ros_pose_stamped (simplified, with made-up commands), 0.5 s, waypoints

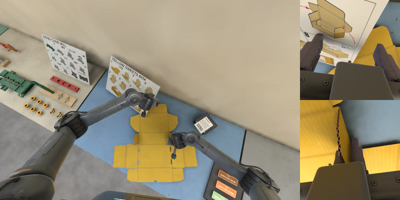R 264 -142 24, 2 7 -100, 7 -99 -7, 8. L 519 31 180, 46 -8 -89, -39 -91 -12, 94. Base. Camera 216 6 944, 36 4 -93, 10 -99 0
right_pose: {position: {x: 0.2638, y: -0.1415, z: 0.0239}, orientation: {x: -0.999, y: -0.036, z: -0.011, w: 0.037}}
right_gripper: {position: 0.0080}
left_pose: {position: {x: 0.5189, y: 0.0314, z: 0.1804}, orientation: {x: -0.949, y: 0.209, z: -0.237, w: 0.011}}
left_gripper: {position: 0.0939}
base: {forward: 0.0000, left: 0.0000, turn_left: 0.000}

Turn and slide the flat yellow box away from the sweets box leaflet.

right_pose: {position: {x: 0.2632, y: -0.1408, z: 0.0238}, orientation: {x: -0.999, y: -0.026, z: -0.018, w: 0.042}}
right_gripper: {position: 0.0000}
left_pose: {position: {x: 0.5211, y: 0.0302, z: 0.1772}, orientation: {x: -0.949, y: 0.215, z: -0.233, w: 0.001}}
